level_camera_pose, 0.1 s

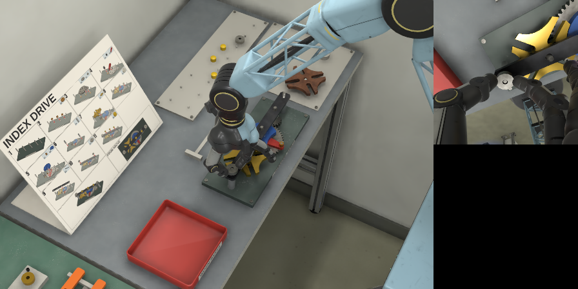R 40 1284 977, 2 100 1, 85 -2 53, 22, tips 0 -25 175, 30 96 176, 0 21 178, -30 98 175. Base. Camera 1371, 0 78 63, 100 0 0
R510821494502600501585498553022t500500500i500500500m500500500r500500500 B500500500

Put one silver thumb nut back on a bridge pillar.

R510821494503600501599497514008t500509497m500486495
